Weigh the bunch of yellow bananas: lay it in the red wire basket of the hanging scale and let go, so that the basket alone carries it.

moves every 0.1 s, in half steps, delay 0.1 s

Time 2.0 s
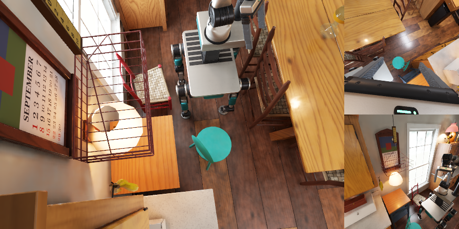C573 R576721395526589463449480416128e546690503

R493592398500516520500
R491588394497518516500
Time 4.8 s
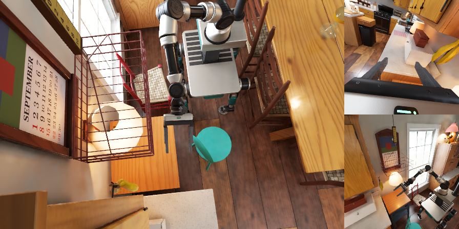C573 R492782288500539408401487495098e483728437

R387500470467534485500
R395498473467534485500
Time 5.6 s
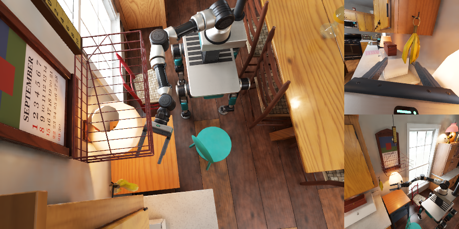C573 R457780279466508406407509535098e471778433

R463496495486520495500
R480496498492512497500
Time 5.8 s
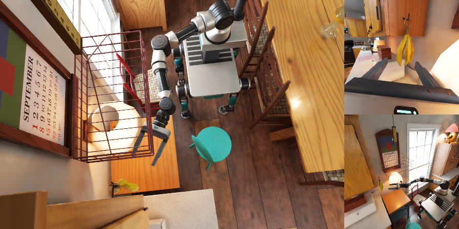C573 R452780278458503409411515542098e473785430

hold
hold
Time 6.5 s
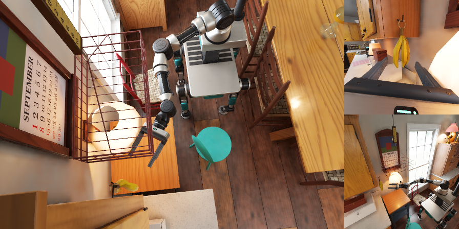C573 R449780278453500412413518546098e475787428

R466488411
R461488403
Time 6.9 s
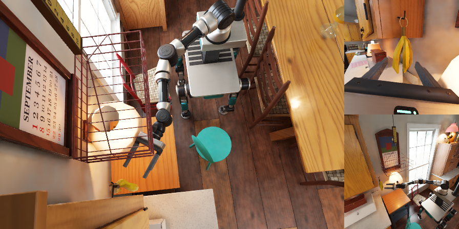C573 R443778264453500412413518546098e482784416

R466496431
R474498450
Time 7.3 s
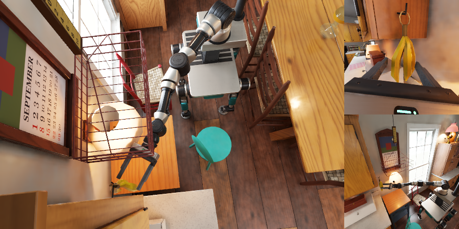C573 R438777252454500411413518545098e497779400

hold
R498500496
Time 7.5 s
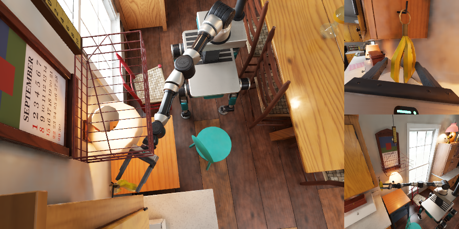C573 R437777251454500411412518545098e503778396

hold
R500500498500502500492
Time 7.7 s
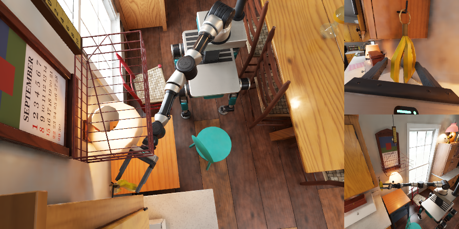C573 R437777250454500411413518545098e506777394

R500500500
R500500500500500500492
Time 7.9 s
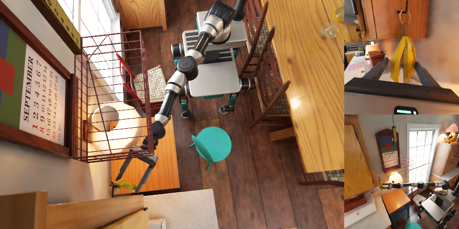C573 R437777250454500411413518545090e507777393

R500500500500500500492
R500502500500500500492
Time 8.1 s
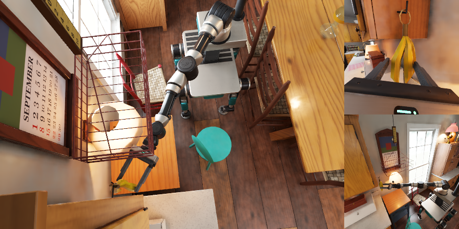C573 R437777250454500411413518546082e507777393

R500500500500500500492
R500500500
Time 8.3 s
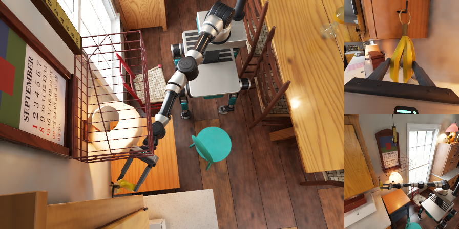C573 R437777250454500411413518546079e507777393

R500500500500500502492
hold
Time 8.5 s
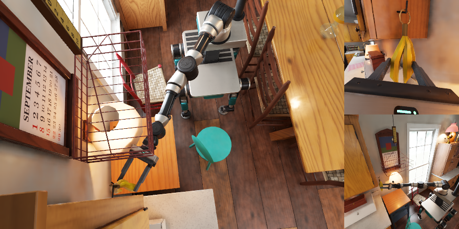C573 R437777250454500411413518546077e507777393

hold
hold
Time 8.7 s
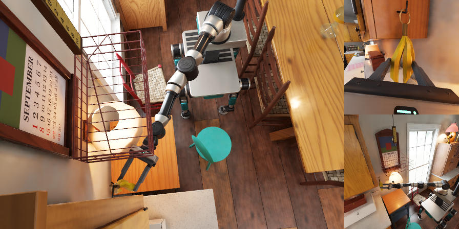C573 R437777250454499411413517546076e507777393

R502500500502500500492
hold
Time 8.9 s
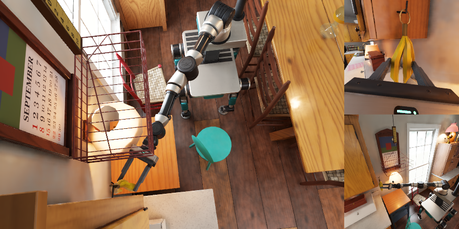C573 R437777250453500411413518546075e507777393

R500500500500500500492
hold
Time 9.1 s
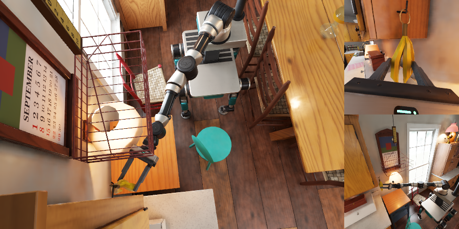C573 R437777250453500412413518546074e507777393

hold
R500500500
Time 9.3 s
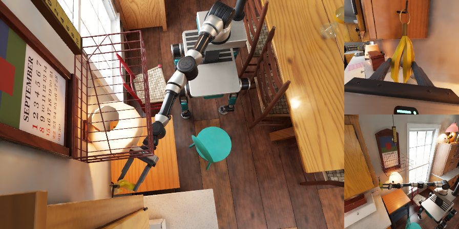C573 R437777250453500412413518546073e507777393

hold
R500490504504500502500
R501486512510500501500
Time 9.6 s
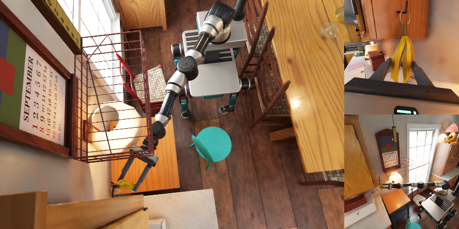C573 R437777250453500412413518546073e507777393

R500480524520500502500
R499480536530498503500
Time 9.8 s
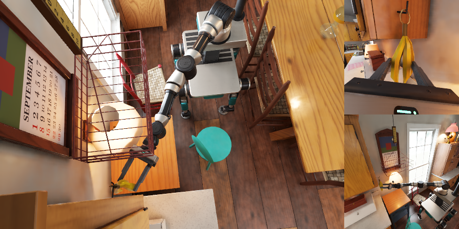C573 R437776251453501412413517547073e504776395

R498484546539498505492
R497488553543498504500
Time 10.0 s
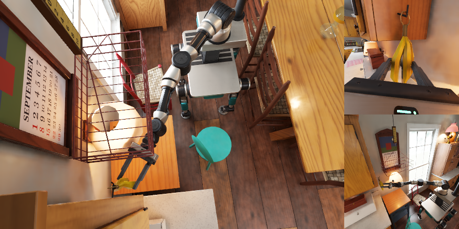C573 R437774253453507412413512548072e498771400

R495486557541500504500
R495482555538500503500
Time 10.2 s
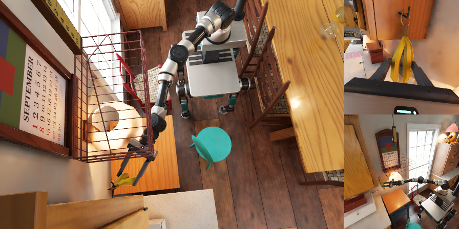C573 R437773257453517413413505548072e493764404

R498482544532500503500
R498484528
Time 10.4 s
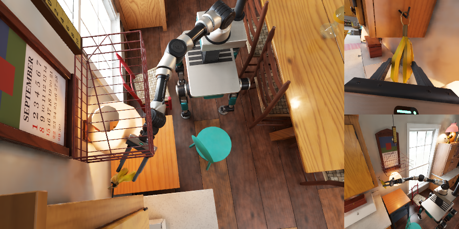C573 R436773262453527416413498549072e491757407

hold
hold
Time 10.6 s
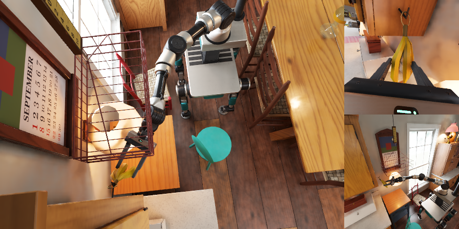C573 R436771265453534419413494548071e491754409

hold
hold
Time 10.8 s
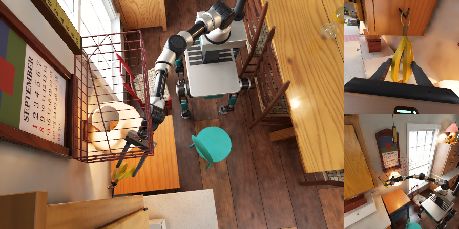C573 R436771266453534419413494548071e491753409

hold
hold
R500496500
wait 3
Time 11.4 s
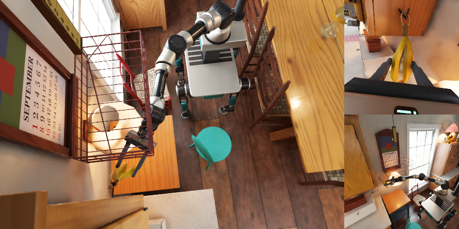C573 R436771266453534419413494548071e491753409

R500496500
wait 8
R503486514502500502492
R506474526506500501500
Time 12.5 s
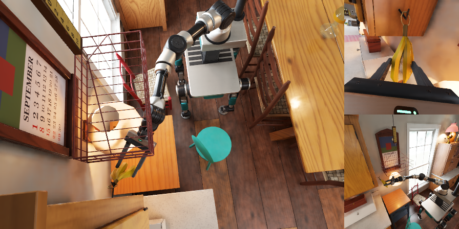C573 R436771266453534419413494548071e491753409

R505464532
R504464528
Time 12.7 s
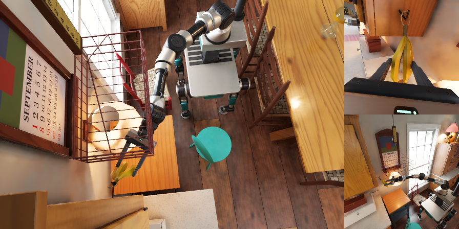C573 R436769267452535419413493548071e490752410

R502468518498500502500
R501470512492502501500
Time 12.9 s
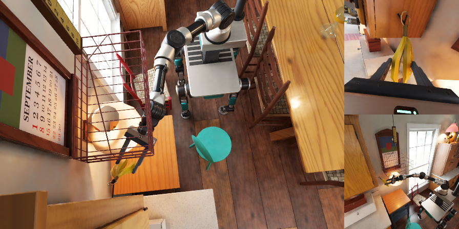C573 R437766270452536420413492548071e489749413

R505472508484504501500
R505478506480506502500
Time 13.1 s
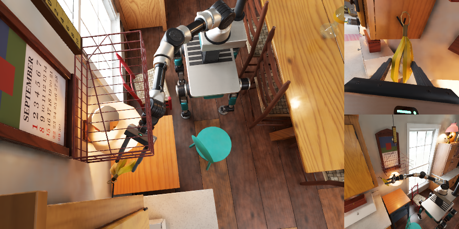C573 R437764271452535420413492549070e488747414

R506486503
R504492502
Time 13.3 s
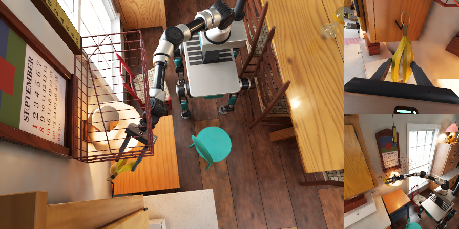C573 R437762271451531419414495550070e487747416

hold
R500498500498500500500
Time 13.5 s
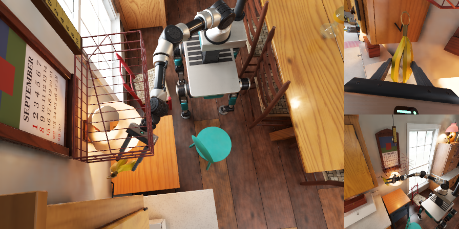C573 R438761272450528418414496551070e486746417

hold
hold
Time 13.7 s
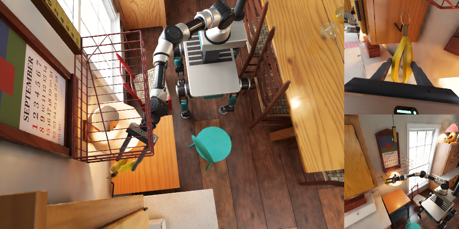C573 R438761272450528418414497551070e486746417

hold
R514498505500500504500
R535498511501498508500
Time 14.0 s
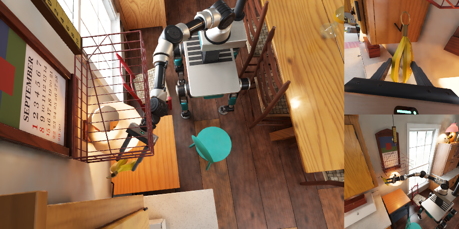C573 R438761271450528418414497551070e486746417

R568496520503496512500
R597492528507496515500
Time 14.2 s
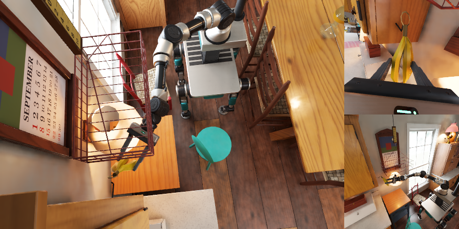C573 R440762272450527418414495551070e486746418

R617480534510496519500
R628464537512496521500e514438527
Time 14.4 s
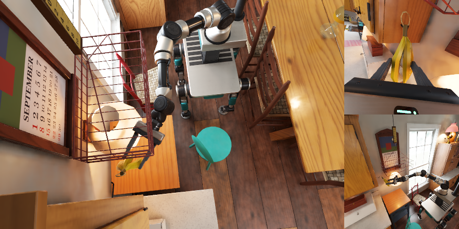C573 R447761274450526418414491550070e485743421

R624448541514496519500e522430526
R618434544516496517500e532424525
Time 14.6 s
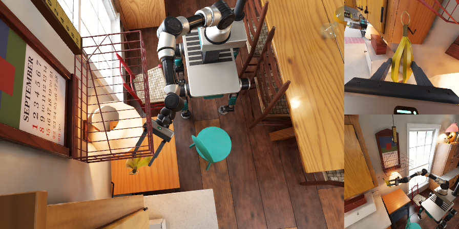C573 R457759277449526418414484549070e486737423

R612422546517496515500e540418525
R609414549517496515500
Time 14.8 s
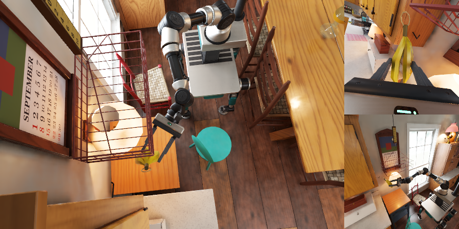C573 R467754281449527419414478547070e488731425

R599408552515496515500
R591402554515496515500
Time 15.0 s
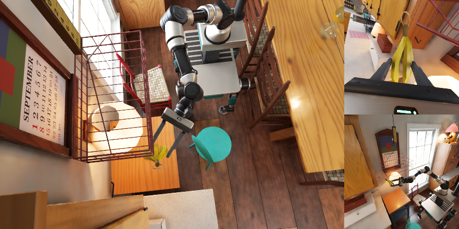C573 R477747285448529420415472545070e492724428

R581394555515498513500
R575388558515498511500e551434532
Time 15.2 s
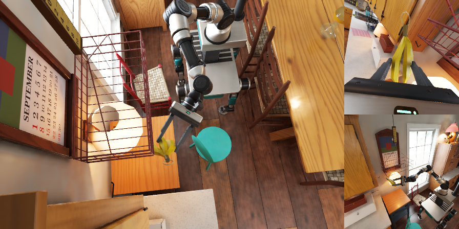C573 R484740289448530420416467542070e496718430

R565382558515498511500e549442532
R555380559515500511500e547448532
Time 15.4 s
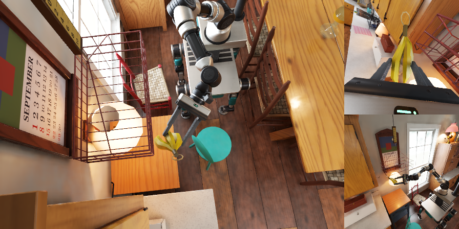C573 R491731294447533421417462540070e500712433

R543374560515500513500e547452530
R535370559515500513500
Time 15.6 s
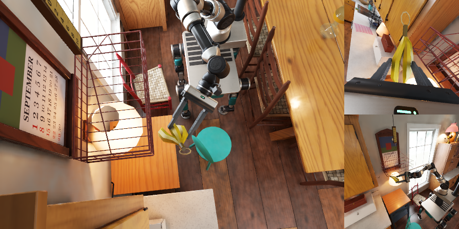C573 R496721299447535423418458538070e504707436

R524370562513498511500
R512370563513500511500
